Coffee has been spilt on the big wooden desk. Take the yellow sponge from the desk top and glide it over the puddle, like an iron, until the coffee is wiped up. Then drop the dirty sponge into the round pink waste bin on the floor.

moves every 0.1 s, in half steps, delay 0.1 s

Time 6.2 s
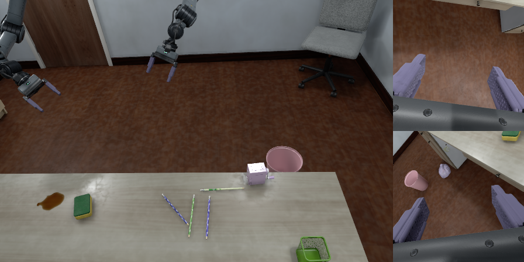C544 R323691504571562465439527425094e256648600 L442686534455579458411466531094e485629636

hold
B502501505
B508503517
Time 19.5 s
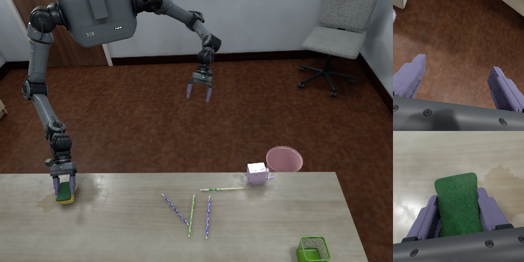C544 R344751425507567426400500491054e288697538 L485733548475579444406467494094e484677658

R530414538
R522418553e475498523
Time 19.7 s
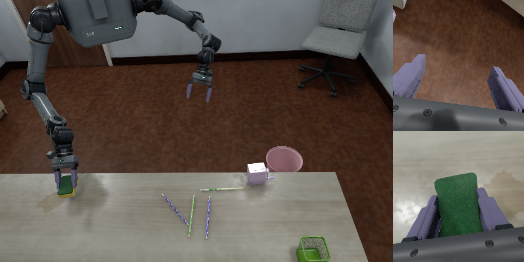C544 R347741429507567426400499491054e285696539 L485733548475579444406466494094e484677658

R515422566e472498529
R510426570
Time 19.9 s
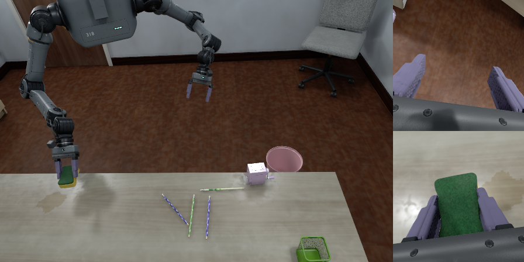C544 R349732436507567426400500491054e282696542 L485733548475579444406466494094e484677658

R508430567
R508438558
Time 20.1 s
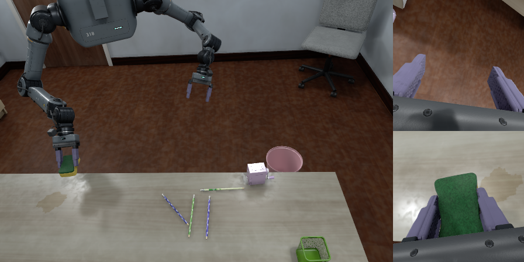C544 R350724444507567426400500491054e278695544 L485733548475579444406466494094e484677658

R506454544
R503472530
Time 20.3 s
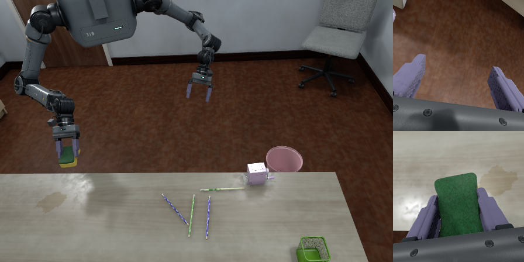C544 R350719449507567426400500491054e275693545 L484733548475579444406466494094e484677658

R502486514
hold
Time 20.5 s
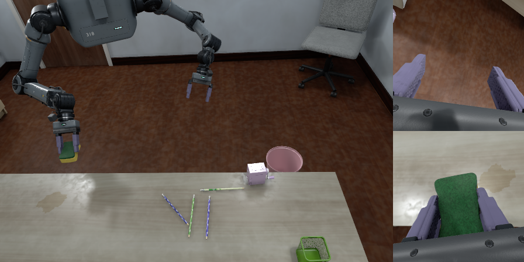C544 R351717451507567426400500491054e274692544 L484733548475579444406466494094e484677658

hold
hold
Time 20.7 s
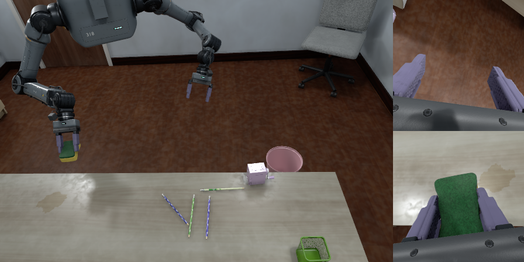C544 R351717451507567426400500491054e275692544 L485733548475579444406466494094e484677658

hold
B502503504
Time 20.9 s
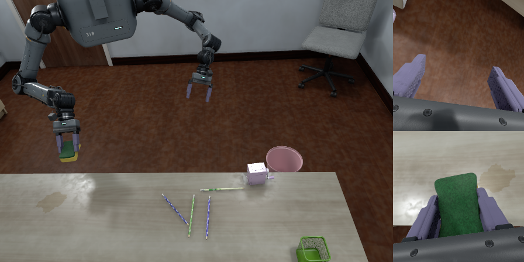C544 R351717451507567426400500491054e275692544 L485733548475579444406466494094e484677658

B506509511
B510515520
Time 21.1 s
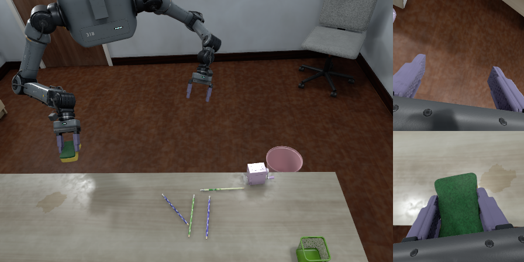C544 R354717450508567426401499489054e277692542 L486733549476579444406466493094e485677659

B514522528
B518528536
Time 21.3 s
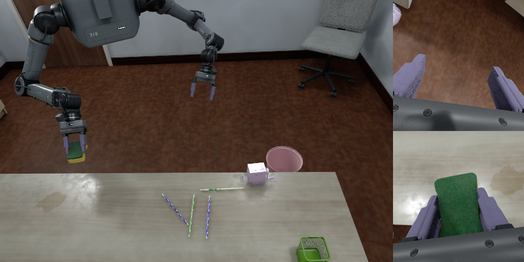C544 R366717448511567427401500485054e285692537 L494733553478579443406466489094e488677662

B522533543
B525538550
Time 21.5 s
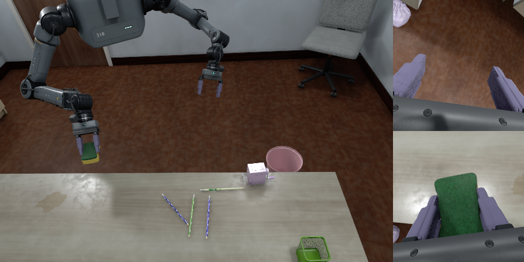C544 R384717446515567428402500479054e298692530 L505733559482579442407466483094e492677668

B527544556
B529548562
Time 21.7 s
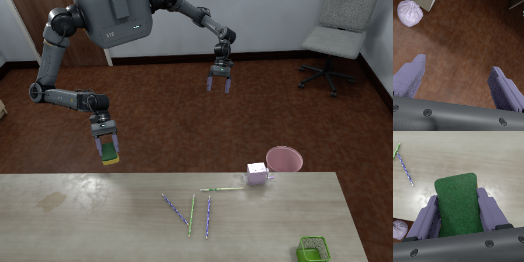C544 R408717445522567429404499471054e315692521 L519733567487579440409466475094e497677675

B532551566
B534554570
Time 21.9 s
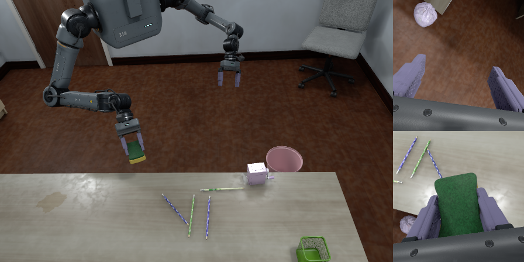C544 R437717447529567432408500461054e336692513 L535733580493579439412466466094e502677685

B535557573
B535559575
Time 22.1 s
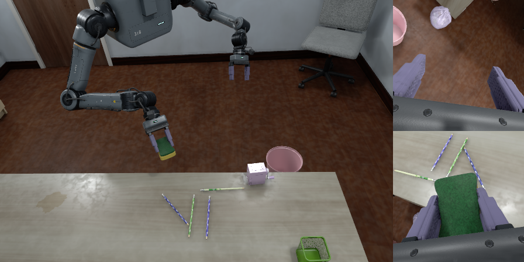C544 R469717452536567435413499451054e361692506 L551733595500579439417466456094e506677696

B536560576
B536560577
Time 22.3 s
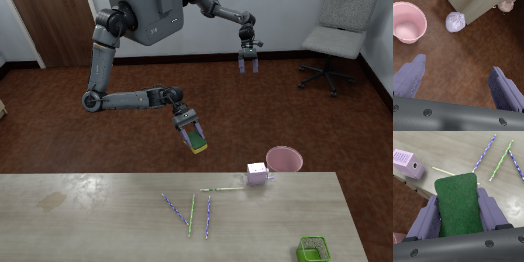C544 R501717461543567440419500441054e387692503 L566733613507579439422466447094e509677708

B536560577
B535559575
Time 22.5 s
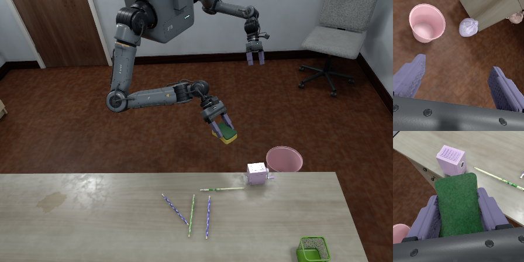C544 R532717474550567446427499432054e414692502 L578733633515579441429466438094e511677720

B534557572
B533554569
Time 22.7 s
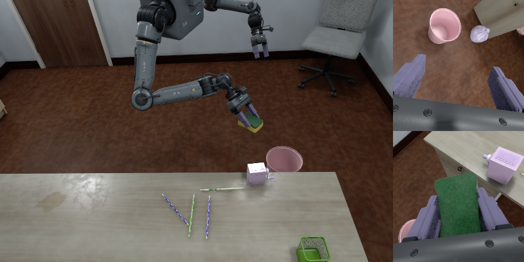C544 R560717490556567452435499424054e440692504 L588733653521579443437466430094e511677732

B531551565
B529547561
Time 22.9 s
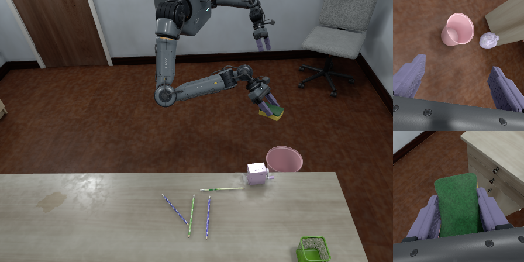C544 R583717508561567458443500418054e463692509 L595733672527579445444466424094e510677743

B526542555
B524537549
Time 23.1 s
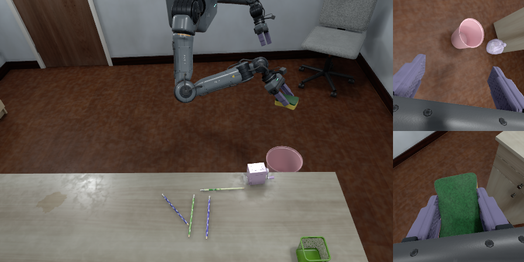C544 R602717524564567463451500413054e481692515 L599733689532579448451467420094e508677752

B521532542
B517527535
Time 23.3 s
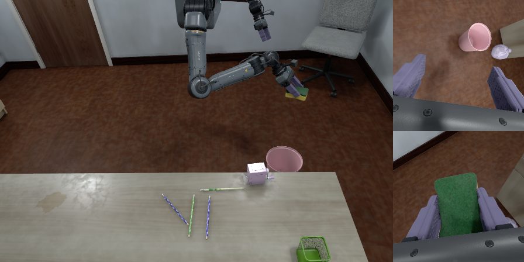C544 R615717538567567468457500410054e496692520 L601733702535579450456466416094e506677758

B513520527
B510514519
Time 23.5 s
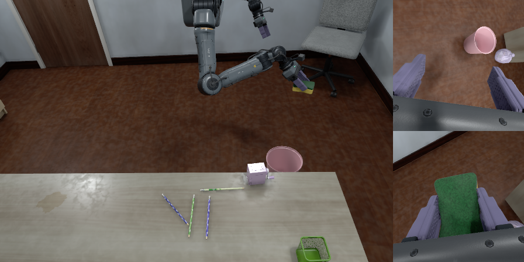C544 R623717547568567471461500408054e505692524 L602733711537579452460467415094e505677763

B506508510
hold
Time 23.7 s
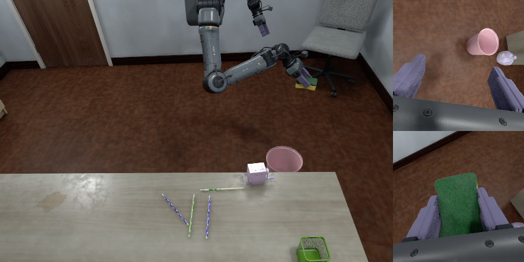C544 R627717551568567472462500407054e508692526 L602733715538579452462466414094e504677765

hold
hold
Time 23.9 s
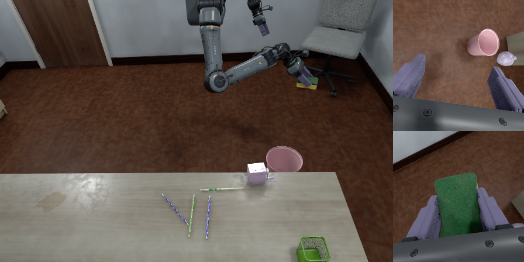C544 R626717551568567472462499407054e508692526 L602733714538579452462466414094e504677765

hold
hold
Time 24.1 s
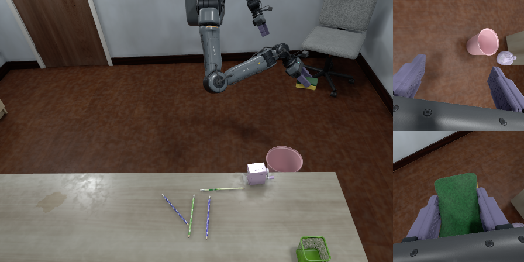C544 R626717551568567472462500407054e508692526 L602733714538579452462466414094e504677764

hold
hold
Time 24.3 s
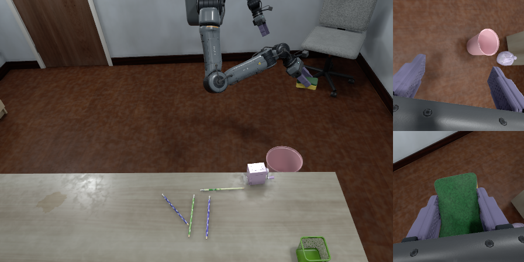C544 R626717551569567472462500407054e508692526 L602733714538579452462467414094e504677765

hold
R500504500 L500504500
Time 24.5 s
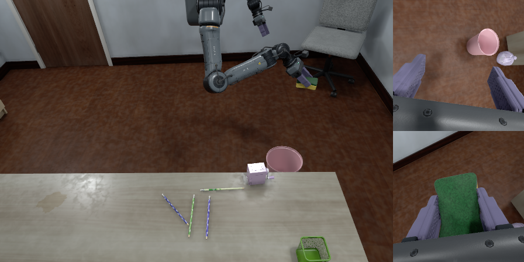C544 R626717551568567472462500407054e508692526 L602733714538579452462466414094e504677765

R500512500e500512500 L500512500e500512500
R500522500e501526501 L500522500e500524500
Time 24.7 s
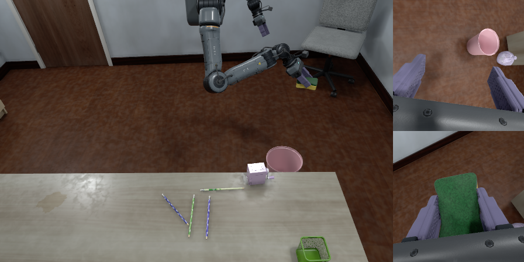C544 R626718551569567472462500407054e508693526 L602735714538579452462467414094e504678764

R500532500e500536503 L500530500e500534500
R500538500e500538500 L500538500e500538500
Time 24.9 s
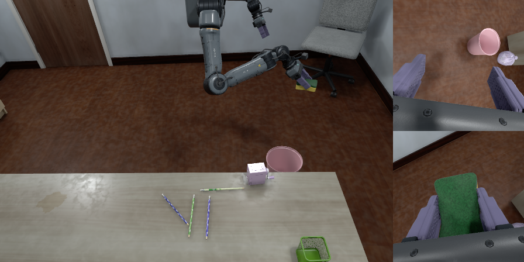C544 R626722551569567472462500407054e508697526 L602738714538579452462466414094e504681764

R500546500e500538497 L500546500e500542500
R500550500e500536494 L500552500e499544499
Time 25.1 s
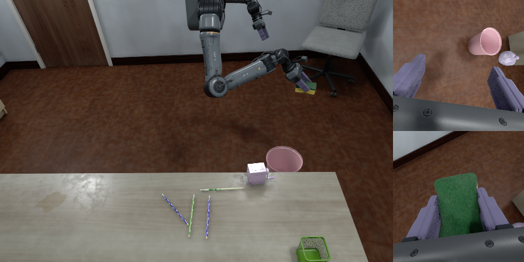C544 R626727551568567472462500407054e508701526 L602743714538579452462466414094e504686764

R500546500e500538497 L500546500e499542499
R500540500e500540500 L500540500e500540500
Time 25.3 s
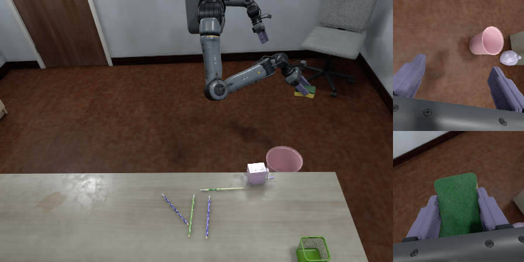C544 R626733551568567472462499407054e508705526 L602749714538579452462466414094e504691764

R500538500e500540500 L500538500e500540500
R500540500e500540500 L500540500e500540500
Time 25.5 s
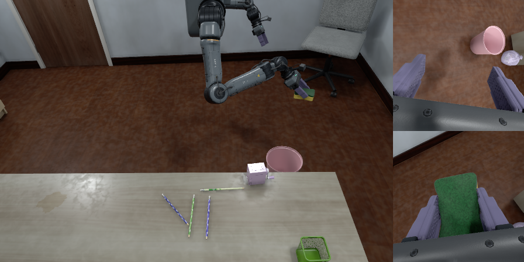C544 R626737551569567472462500407054e508710526 L602753714538579452462466414094e504695764

R500538500e500540500 L500538500e500540500
R500540500e500540500 L500540500e500540500
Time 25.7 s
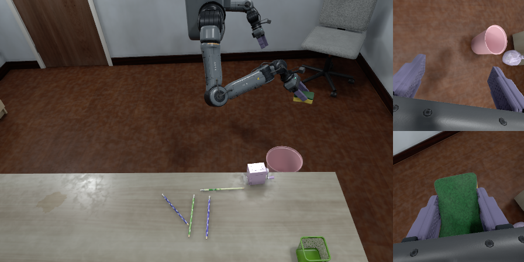C544 R626741551568567472462500407054e508714526 L602757714538579452462466414094e504700764

R500538500e500540500 L500538500e500540500
R500540500e500540500 L500540500e500540500
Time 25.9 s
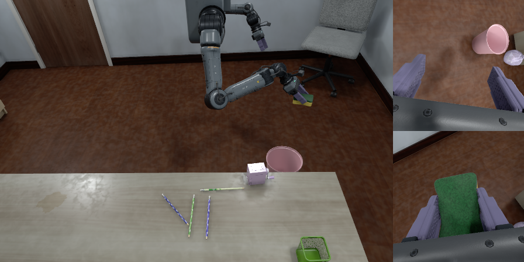C544 R626746551569567472462500407054e508719526 L602762714538579452462466414094e504704764

R500540500e500540500 L500540500e500540500
R500540500e500540500 L500540500e500540500
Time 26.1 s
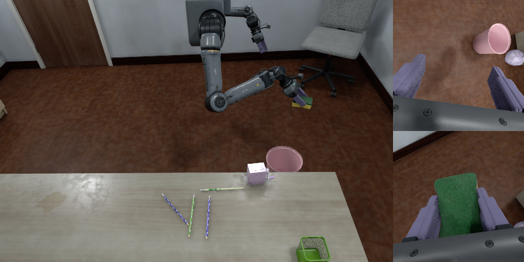C544 R626750551568567472462500407054e508723525 L602766714538579452462466414094e504709764

R500540500e500540500 L500540500e500540500
R500538500e499542501 L500538500e501540501
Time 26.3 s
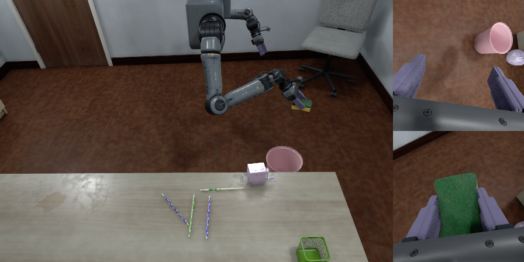C544 R626755551569567472462500407054e508728525 L602771714538579452462466414094e504713764

R500540500e500542500 L500540500e500540500
R500540500e500542500 L500540500e500540500
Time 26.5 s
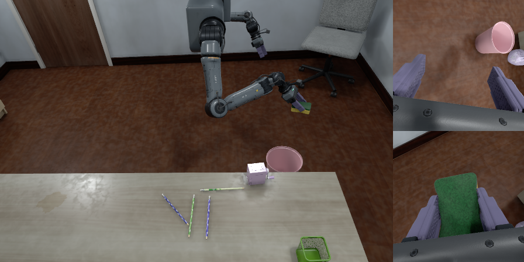C544 R626759551569567472462500407054e508732526 L602775714538579452462466414094e504718764

R500540500e500540500 L500542500e500540500
R500540500e500540500 L500540500e500540500
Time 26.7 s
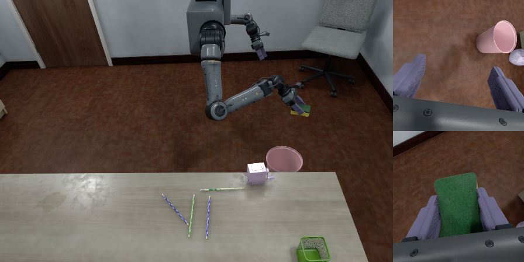C544 R626764551569567472462500407054e508737526 L602780714538579452462466414094e504722764

R500540500e500540500 L500538500e500540500
R500540500e500540500 L500540500e500540500
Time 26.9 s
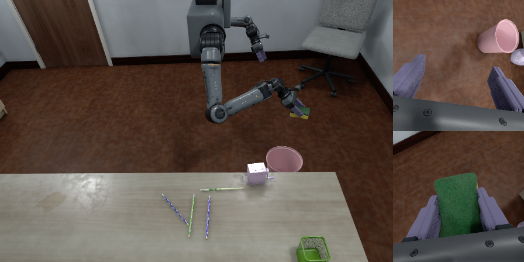C544 R626768551569567472462500407054e508741526 L602784714538579452462466414094e504727764

R500538500e500542500 L500538500e500540500
R500530500e500546506 L500530500e500538503
